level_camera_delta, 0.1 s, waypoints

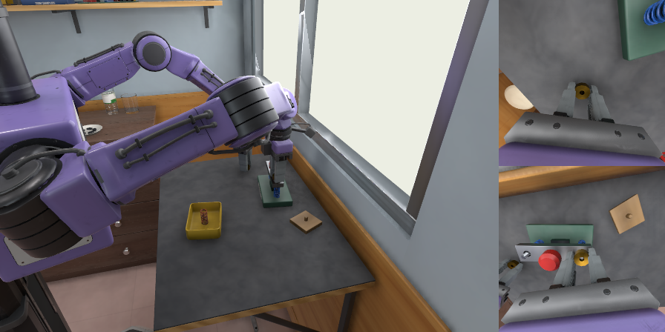R 73 459 748, 0 100 0, 28 0 -96, 26. L -24 541 950, 0 100 0, -39 0 -92, 26. Base. Camera 558, -1 50 87, 100 2 0

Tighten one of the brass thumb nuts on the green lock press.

R500499501500575500489 L500500501500501500489 B500500500
